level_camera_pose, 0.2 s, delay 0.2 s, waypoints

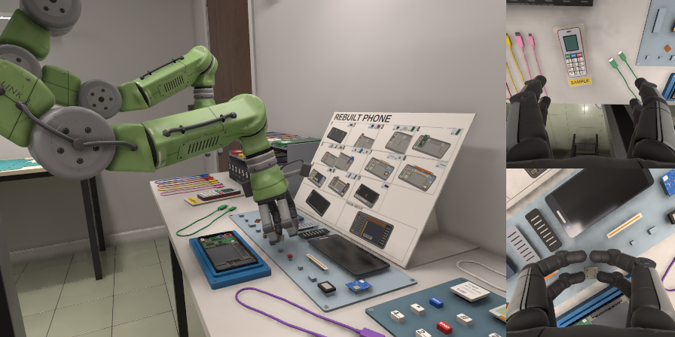R 57 270 626, 28 96 -7, -18 -2 -98, 3, tips 18 -12 128, 18 7 127, -18 16 131, -18 -16 131. L -145 130 997, 0 100 0, 36 0 -93, 126, tips 18 74 147, 18 -74 147, -18 -74 147, -18 74 147. Base. Camera 303, -1 19 98, 100 5 0
R514567407528596493482498402003t500500500i500500500m500500500r500500500 L464532499500600500536500407126t500500500i500500500m500500500r500500500 B500500500

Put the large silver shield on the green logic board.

R502566407522596483454495411003t500500501m500490495r500510495
